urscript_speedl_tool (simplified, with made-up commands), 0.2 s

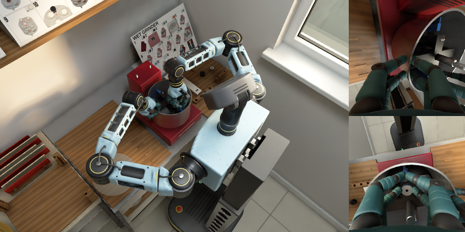R 32 1086 730, 11 98 -15, -81 0 -58, 0, tips 19 -8 128, 19 4 126, -19 18 131, -19 -17 130. L -87 1099 703, 32 89 34, 62 -46 63, 0, tips 19 8 131, 19 -6 130, -19 -6 130, -19 8 131. Base. Camera 1311, 1 85 52, 100 -1 0

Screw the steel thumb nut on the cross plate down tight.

right: speedl(in_tool([0.000, 0.027, -0.001, -0.28, -0.01, 1.51]), a=5)
right: rq_move(255)
right: set_thumb([0.000, -0.028, 0.012])
right: set_index([0.000, 0.042, 0.024])
right: set_middle([0.000, 0.039, 0.020])
right: set_ring([0.000, -0.039, 0.024])
left: speedl(in_tool([0.000, 0.000, 0.000, 0.00, 0.00, 0.00]), a=5)
left: rq_move(255)
left: set_thumb([0.000, 0.000, 0.000])
left: set_index([0.000, 0.000, 0.000])
left: set_middle([0.000, 0.000, 0.000])
left: set_ring([0.000, 0.000, 0.000])
set_base([0.000, 0.000, 0.00])
